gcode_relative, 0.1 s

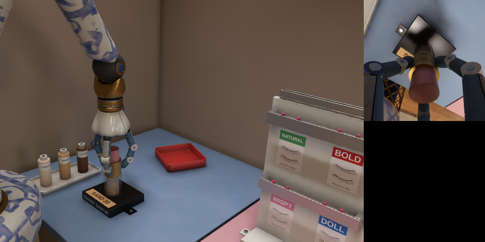R 387 -101 104, 0 0 -100, -14 -99 0, 38, tips 0 -27 145, 23 14 145, -24 12 146. Base. Camera -291 -610 543, 85 40 -35, 44 -90 4

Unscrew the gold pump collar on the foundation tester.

G91 G1 X0.6 Y0.2 Z0.1 A0.0 B0.0 C12.0 S22.6
